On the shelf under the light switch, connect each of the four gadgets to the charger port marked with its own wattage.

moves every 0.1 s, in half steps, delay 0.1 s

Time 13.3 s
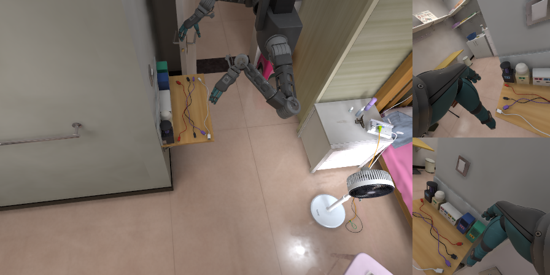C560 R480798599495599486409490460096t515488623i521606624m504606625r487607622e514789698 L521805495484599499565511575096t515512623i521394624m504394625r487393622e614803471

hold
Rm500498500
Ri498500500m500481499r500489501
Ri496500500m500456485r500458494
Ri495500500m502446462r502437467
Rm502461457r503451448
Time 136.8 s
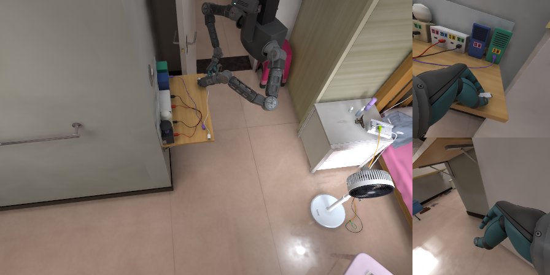C560 R522953656532567433410501457014t515527624i515568626m506543574r490540566e510872771 L495887592461566564585500553003t516467625i516441626m506457574r490460565e614887541

Lm500500497r500500497
Lm500500497r500500497
Lm500500497
Lm500500497r500499497
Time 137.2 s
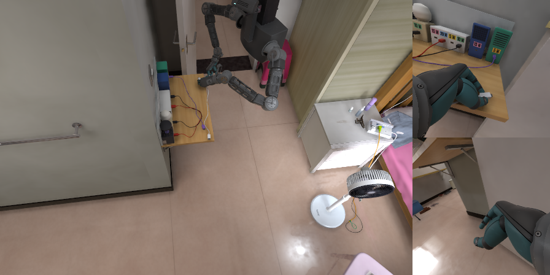C560 R522953656532567433410501457014t515527624i515568626m506543574r490540566e510872771 L495887593461566564585499553002t516467624i516442626m506456569r490460561e614887541

hold
L500500500m500500497r500499497
L500492500500496500500
L500482500500492500500m500500497r500499498
L497470501500482500500t500492498i501508498m500499498e484494499
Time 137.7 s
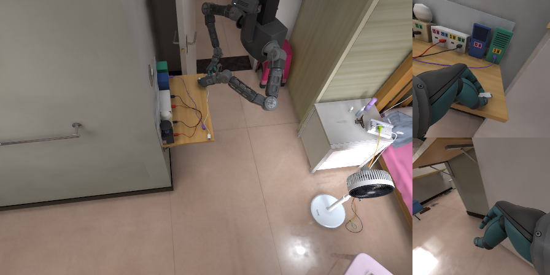C560 R522953656532567433410501457014t515527624i515568626m506543574r490540566e510872771 L495886592460566563584499554002t516466624i516442626m507456565r490458557e614887541

L492464499500474500500t500495499i500505499r500499500e472498503
L484468497500468500500m500500501r500500502
L479476495500466500500i501506498m500500502
L474482496500464500500r500501502
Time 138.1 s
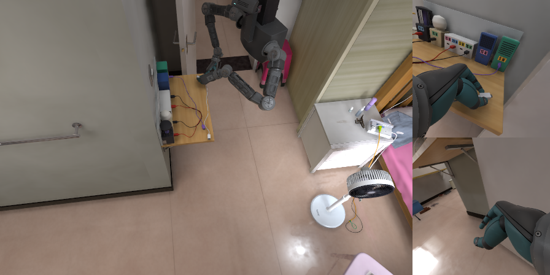C560 R522953656532567433410501457014t515527624i515568626m506543574r490540566e510872771 L493880592449566555572499569003t515467624i516441626m507456564r490457557e609887542

L472484495500462500500
L470486494499462502500
L471486492499462502500
L471486492500464500500t501494498m500501501
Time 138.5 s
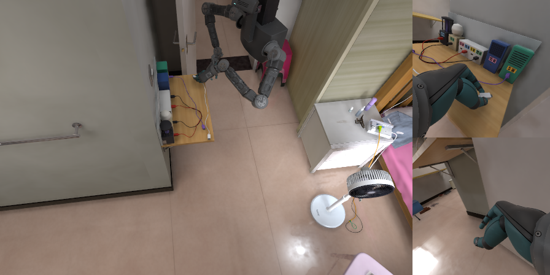C560 R522953656532567433410501457014t515527624i515568626m506543574r490540566e510872771 L486877590436566539552499585004t515467625i516441626m507455566r490458559e598890547

L469488492500464500500
L466490489500462500500e442490529
L463492484502462501500
L460494476499462502500
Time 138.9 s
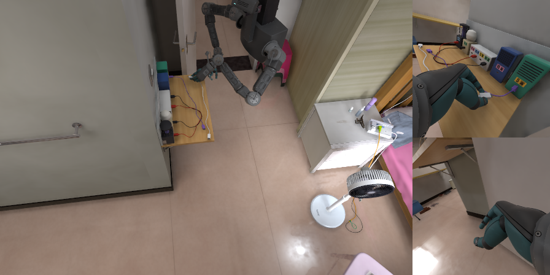C560 R522953656532567433410501457014t515527624i515568626m506543574r490540566e510872771 L480874587428566522528499596003t516467624i516441626m507456566r490458559e586889553

L453500470499464502500
L446508459500464500500
L439512450500464500500e453478528
L435516449500470500500e455476527
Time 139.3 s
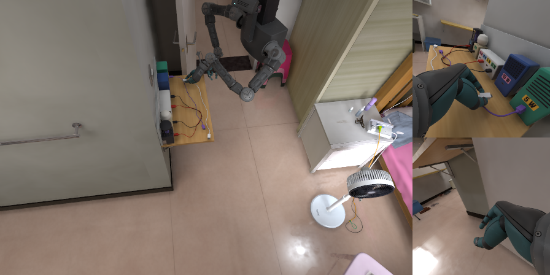C560 R522953656532567433410501457014t515527624i515568626m506543574r490540566e510872771 L469875579425566503503499600003t516467624i516441626m507456566r490458559e576887560

L437514456499476502500t502493499i501507498e460476527
L445512469500486500500t502492498i501508497m500499499
L457508484500492500500t502491498i501509497m500499498r500499499
L468506494t501490497i501510497r500499498
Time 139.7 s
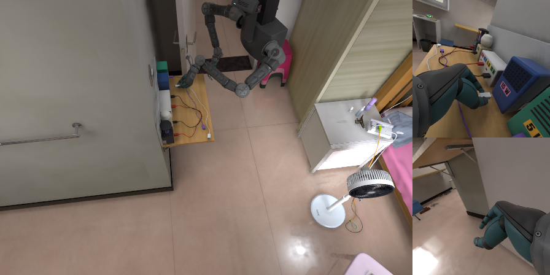C560 R522953656532567433410501457014t515527624i515568626m506543574r490540566e510872771 L457878570425566492488499599003t516467624i516442626m507456566r490458559e567882565

L478504497t501493498i501506498
Lt500495499i501505499r500501500
Lm500500501r500501501
Li501506498r500501502
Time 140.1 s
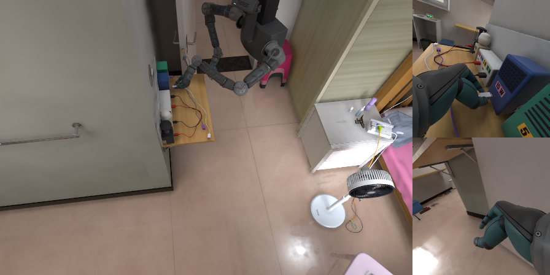C560 R522953656532567433410501457014t515527624i515568626m506543574r490540566e510872771 L453878570425566491487499599003t516467625i516441626m507455565r490458557e564880568

L500500500m500500502
hold
hold
hold
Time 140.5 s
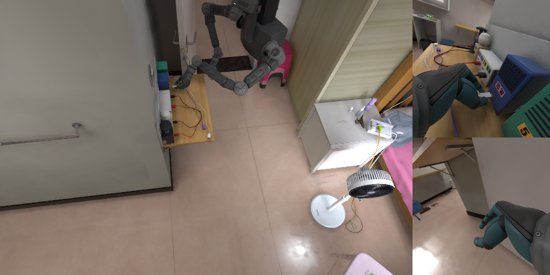C560 R522953656532567433410501457014t515527624i515568626m506543574r490540566e510872771 L453878570425566491487499599004t516467625i516441626m507455567r490459559e564880568

hold
L497496501501502503500
L492492504
L491494501
L489498501
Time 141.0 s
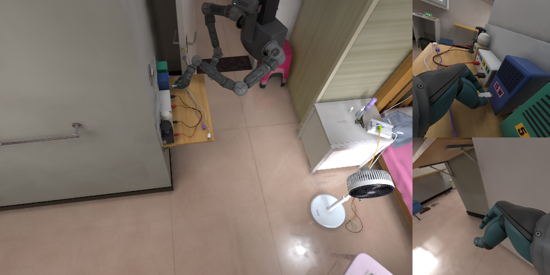C560 R522953656532567433410501457014t515527624i515568626m506543574r490540566e510872771 L452877570424565492488498599004t516467625i516441626m507455567r490459559e564880568

L491504497
L493504496
L495504496
L497504497
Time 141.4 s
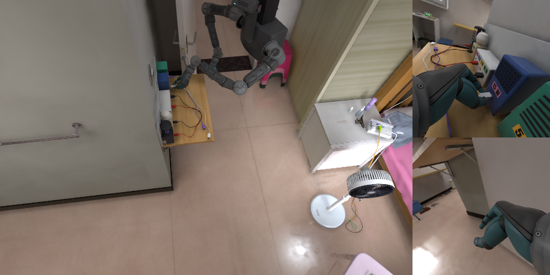C560 R522953656532567433410501457014t515527624i515568626m506543574r490540566e510872771 L451878570424565492488498599004t516467625i516441626m507455567r490459559e563879569

hold
hold
hold
hold
L497502497
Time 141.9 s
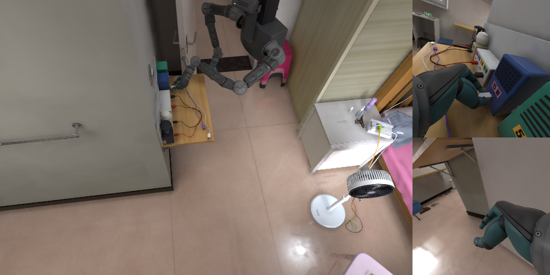C560 R522953656532567433410501457014t515527624i515568626m506543574r490540566e510872771 L450878569424565492488498599004t516467625i516441626m507455567r490459559e563879569

L497504497
hold
L498502499
Lt502494498i500505499
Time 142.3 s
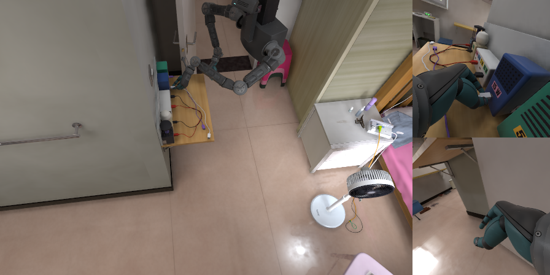C560 R522953656532567433410501457014t515527624i515568626m506543574r490540566e510872771 L450879569424565492488498599004t516467625i516441626m507455567r490459559e563880569

L498500499
hold
hold
L496498501
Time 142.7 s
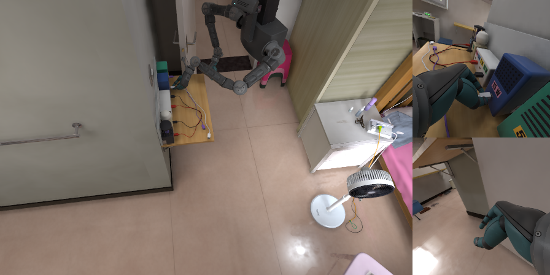C560 R522953656532567433410501457014t515527624i515568626m506543574r490540566e510872771 L450879569424565492488498599003t516466624i516441626m507455567r490459559e563880569

L493498502
Li501507498
L496498501t502494498i501508497
Lt502493498i502509497m500500499r500499499
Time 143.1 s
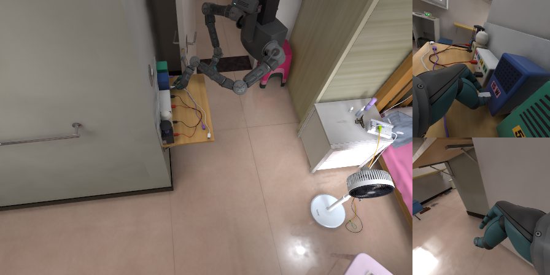C560 R522953656532567433410501457014t515527624i515568626m506543574r490540566e510872771 L450879569424565492488498599003t516466624i516441626m507455567r490459559e563879569

Lt502491498i502510497m500500498r500499498
Lt502490497m500500497r500499498
Lt502487496i502513495r500499498
Lt502487496i502515495
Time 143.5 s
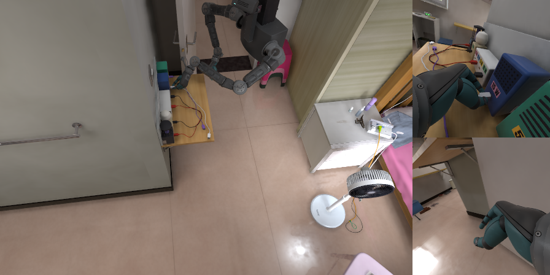C560 R522953656532567433410501457014t515527624i515568626m506543574r490540566e510872771 L449879569424565492488498599003t516466624i516441626m507455565r490458557e563879569

Lt502487496m500500499
hold
hold
L493498502
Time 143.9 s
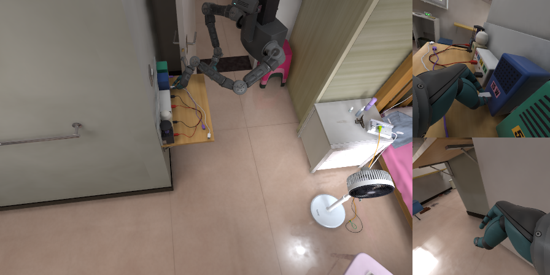C560 R522953656532567433410501457014t515527624i515568626m506543574r490540566e510872771 L449879569424565492488498599002t516466624i516442626m507455563r490457556e563879569

L489498503
L484498503
L484498503
hold
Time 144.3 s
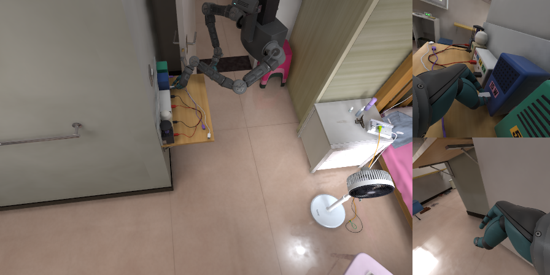C560 R523953656532567433410501457014t515527624i515568626m506543574r490540566e510872771 L448878569424565492488498599002t516466624i516442626m507455563r490457556e562878570

L491498503
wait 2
L496500501
L500500500
L500500500
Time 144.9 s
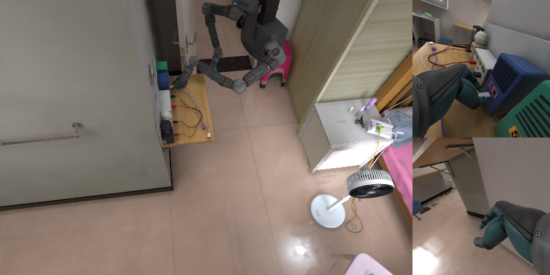C560 R523953656532567433410501457014t515527624i515568626m506543574r490540566e510872771 L448878569424565492488498599002t516466624i516441626m507455563r490457556e562878571

L500500500
hold
Lt502488497i502512496
Lt501493498i501508497
Lt501494499i501506498
L500500500t501494498m500500501r500501501
L503500499
Lm500500502
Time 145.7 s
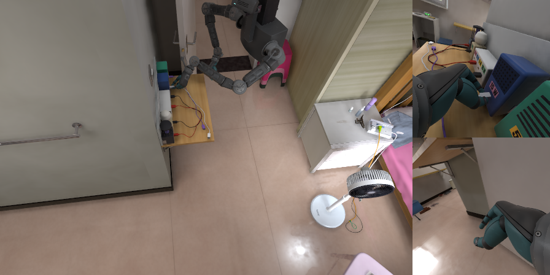C560 R522953656532567433410501457014t515527624i515568626m506543574r490540566e510872771 L449878569424565492488498599003t517467624i516441626m507455564r490457557e562879570

L503500499
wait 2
Lt500494498i501506498
L502500501t500498500i500502500
Lt500501500i500499500
Lt500503500i499497500
Lt500505500i499495500
Lt499506500i499492500m500501503r500501504
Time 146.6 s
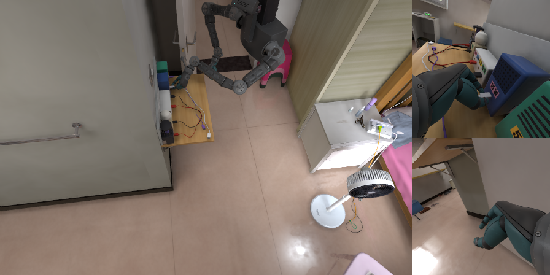C560 R522953656532567433410501457014t515527624i515568626m506543574r490540566e510872771 L449878569424565492488498599006t517469624i516440626m507455565r490458557e562879570

Lt499503500i500494500m500501504r500501505
Lt499501500m499500503r500501506
Lt499500500m499500502r500501505
Li500500499m500500502
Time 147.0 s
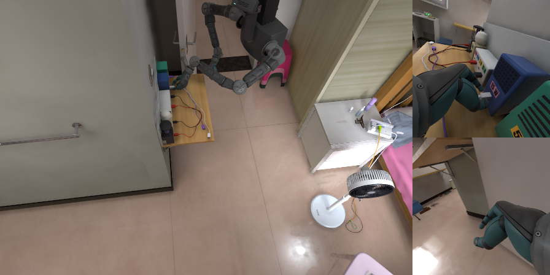C560 R522953656532567433410501457014t515527624i515568626m506543574r490540566e510872771 L449878569424565492488498599014t516474624i515433626m507456569r490459562e562879570

Lm500500502
Lm500500502r500500501
L501498503m500500502
L506492502m500500502
L510482501m500500502
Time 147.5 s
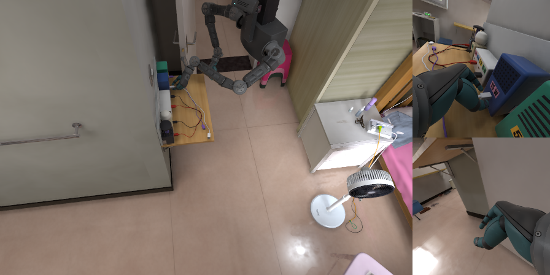C560 R522953656532567433410501457014t515527624i515568626m506543574r490540566e510872771 L449878569424565492488498599014t516474625i515433625m506456572r490460566e562879570

L519470500m500500502e505492485
L527460501500502500500e509490480
L546452496500506500500e522496467
L562450491502510501500
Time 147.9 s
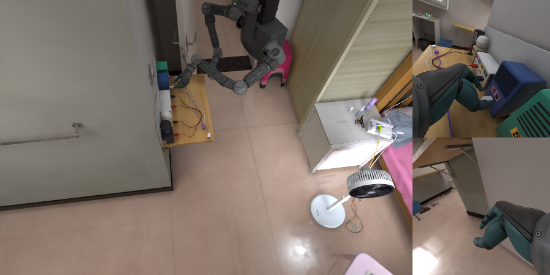C560 R522953656532567433410501457014t515527624i515568626m506543574r490540566e510872771 L453873569424565492488498599014t516474625i515432625m506456574r490460566e563878567

L577454484500516500500
L587456480500522500500
L590458477500526500500
L590456477500526500500e571504439
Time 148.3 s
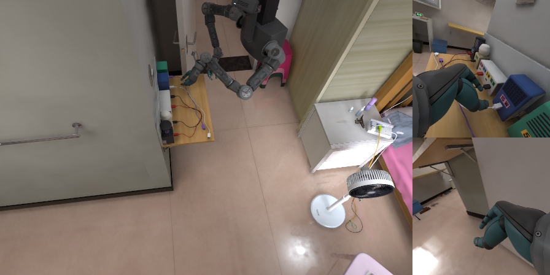C560 R522953656532567433410501457014t515527624i515568626m506543574r490540566e510872771 L467863567423564501499498600014t516474625i515432625m506456574r490460566e573880558

L590456477500524500500
L590456477501524498500
L590458477501524498500
L590458477500526500500
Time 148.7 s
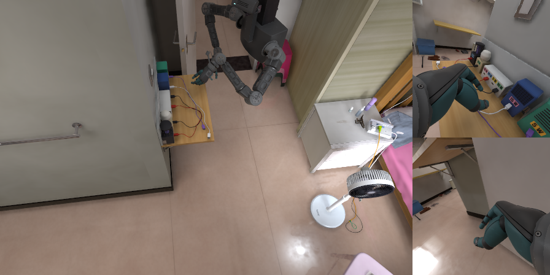C560 R522953656532567433410501457014t515527624i515568626m506543574r490540566e510872771 L486854563425564514517498599014t516474625i515432625m506456574r490460566e587881546

L590456477500526500500
L590456477500524500500e577488467
L587458479500524500500
L583462479500522500500
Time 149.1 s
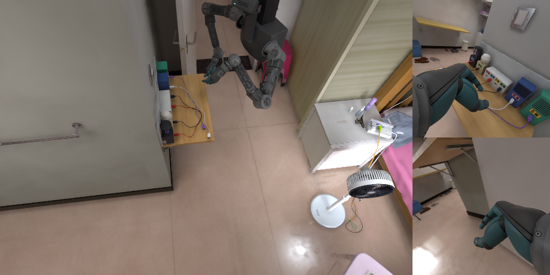C560 R522953656532567433410501457014t515527624i515568626m506543574r490540566e510872771 L505845559428564527534498594014t516474625i515432625m506456574r490460566e603880539

L566468484500518500500
L548476489500514500500
L525486494
hold
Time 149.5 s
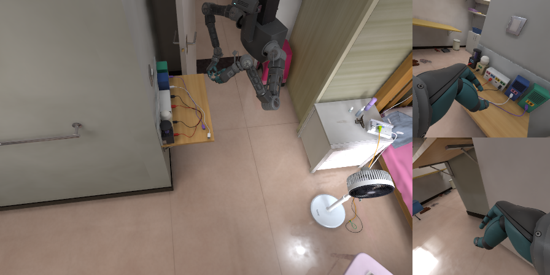C560 R522953656532567433410501457014t515527624i515568626m506543574r490540566e510872771 L519839556432564536546499589014t516474625i515432625m506456574r490460566e614879536

hold
hold
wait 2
L498502499
hold
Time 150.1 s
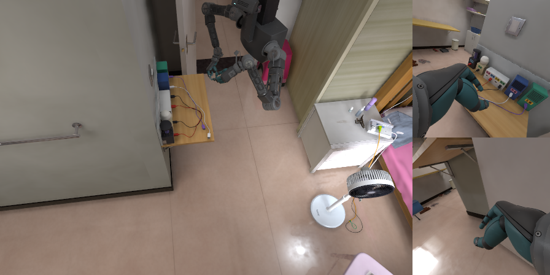C560 R522953656532567433410501457014t515527624i515568626m506543574r490540566e510872771 L520838556433564537547499588014t516474625i515432625m506456574r490460566e615879536

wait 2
L498500499 B501501500
R498500499 B502504498
B503508496
B505513494
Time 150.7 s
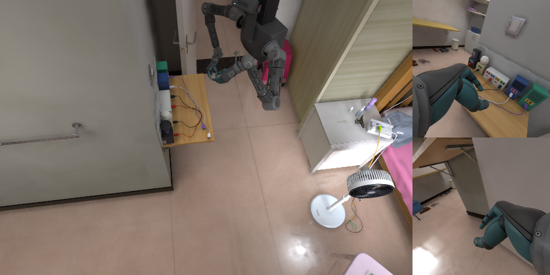C560 R522953656532567433410501457014t515527624i515568626m506543574r490540566e510872771 L519838555433564537547498588014t516474625i515432625m506456574r490460566e615879535

B508518492
B510523489
B511528487
B512532485
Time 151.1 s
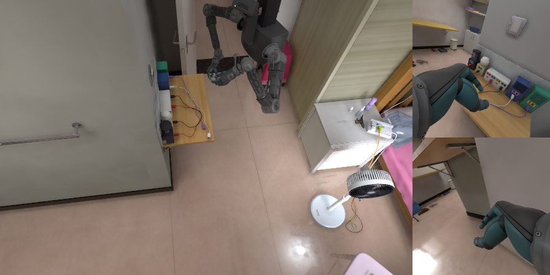C560 R523953651531567432409501459014t515527624i515568626m506543574r490540566e513872766 L518838550434564538549498587014t516474625i515432625m506456574r490460566e613879528

B513536484
B514541482
B516545480
B517549478
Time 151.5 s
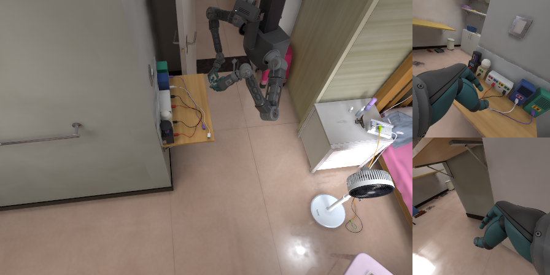C560 R525953639528567431407501463014t515527624i515568626m506543574r490540566e521872754 L515838539435564541553498585014t516474625i515432625m506456574r490460566e609879512

B516552476
B516556474
B517559473
B516563472
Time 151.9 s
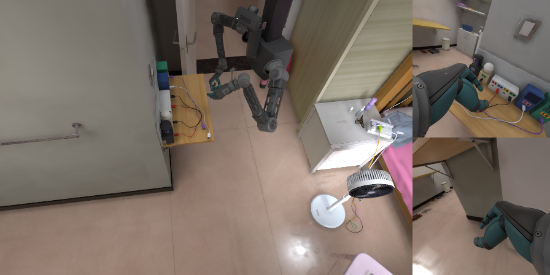C560 R527953623523567429405501470014t515527624i515568626m506543574r490540566e531872738 L511838523438564545558498581014t516474625i515432625m506456574r490460566e603879490

L499498497 B515565471
B515568470
B514570469
R500500500 B512572468
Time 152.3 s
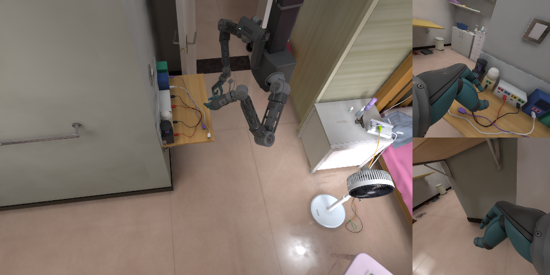C560 R531953602517567428403501478014t515527624i515568626m506543574r490540566e544872717 L507838504442564550565499576014t516474625i515432625m506456574r490460566e596879464

B511573467
B509574466
B507575466
B506575466
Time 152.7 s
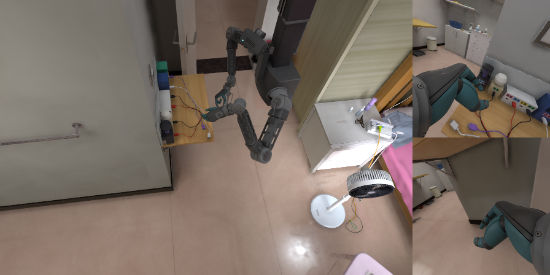C560 R536953580510567426401501487014t515527624i515568626m506543574r490540566e560872693 L503838485447564555571499570014t516474625i515432625m506456574r490460566e588879437

B505575466
B502574466
B500573466
B498571466
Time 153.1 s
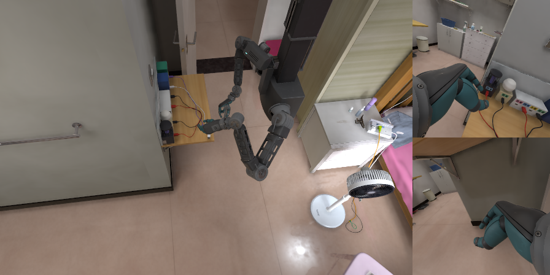C560 R542953557503567426400501497014t515527624i515568626m506543574r490540566e577872667 L499838465453564560578499563014t516474625i515432625m506456574r490460566e579879409

B497570466
B495568467
B494566467
B493563468
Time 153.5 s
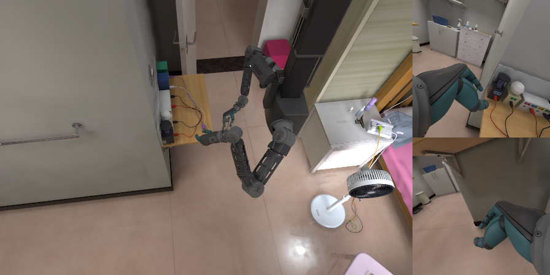C560 R548953536496567426400501506014t515527624i515568626m506543574r490540566e594872642 L498838449459564565584498555014t516474625i515432625m506456574r490460566e571879385

B492560469
B490557471
B490553472
B490550473
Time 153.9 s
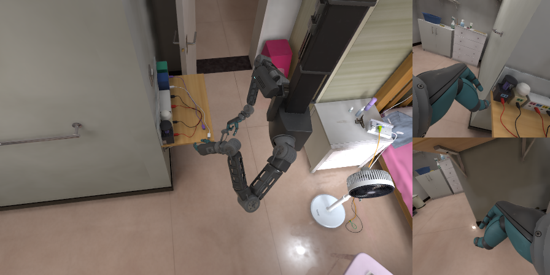C560 R555953517489567426401501515014t515527624i515568626m506543574r490540566e609872619 L496838435465564568588499547014t516474625i515432625m506456574r490460566e564879366

B489547474
B489543476
B490540478
B490536479
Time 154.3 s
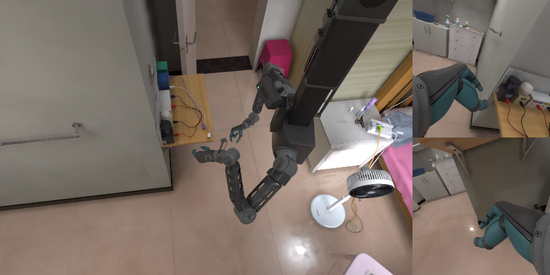C560 R560953503484567427403501522014t515527624i515568626m506543574r490540566e622872601 L496838425470564570591499541014t516474625i515432625m506456574r490460566e558879351

B490532481
B490528483
B491525485
B493522487
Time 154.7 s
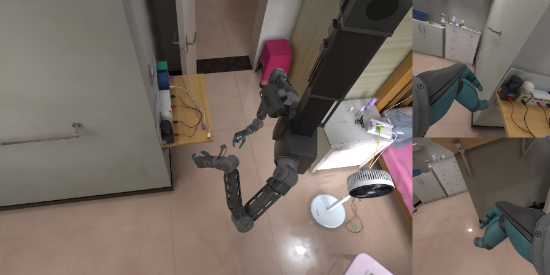C560 R564953493480567428404501527014t515527624i515568626m506543574r490540566e632872587 L496838419473564572593499536014t516474625i515432625m506456574r490460566e554879341

B494518489
B495514491
B496510493
B497507495
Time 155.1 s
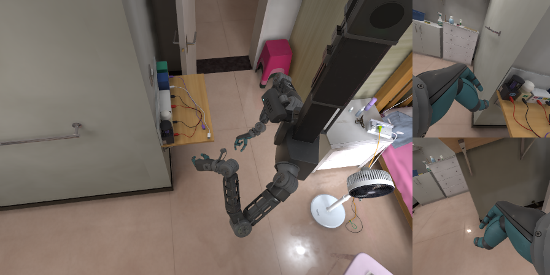C560 R567953487478567429405501531014t515527624i515568626m506543574r490540566e637872579 L496838415476564573595499533014t516474625i515432625m506456574r490460566e552879335

hold
hold
hold
hold
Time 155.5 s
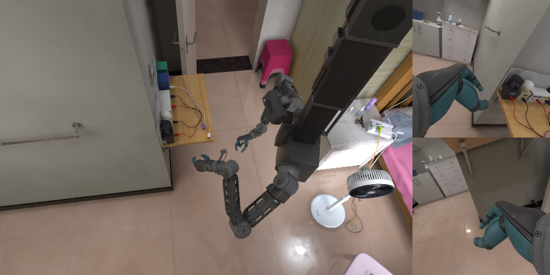C560 R568953485477567429405501532014t515527624i515568626m506543574r490540566e639872577 L496838414477564573595499532014t516474625i515432625m506456574r490460566e551879334

hold
hold
hold
hold
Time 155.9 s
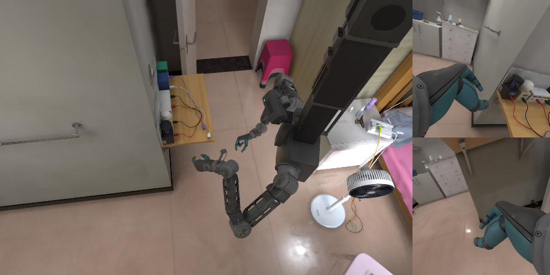C560 R568953485477567429405501532014t515527624i515568626m506543574r490540566e639872577 L496838415477564573595498532014t516474625i515432625m506456574r490460566e551879334

hold
hold
R498498499t500499500i500501500
R491482503500498500500t500498500
R481460506500496500500
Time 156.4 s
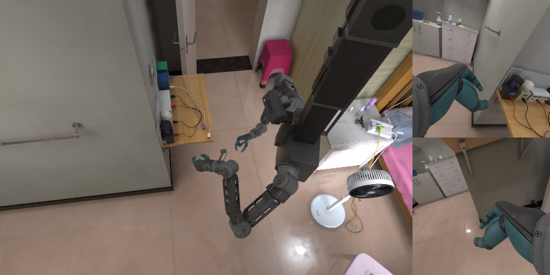C560 R568953485477567429405501532014t515526624i515568626m506543574r490540566e639872577 L496838415477564573595498532014t516474625i515432625m506456574r490460566e551879334

R468436513500492500500
R459416516500490500500
R454404518500490500500
R452402518500488500500
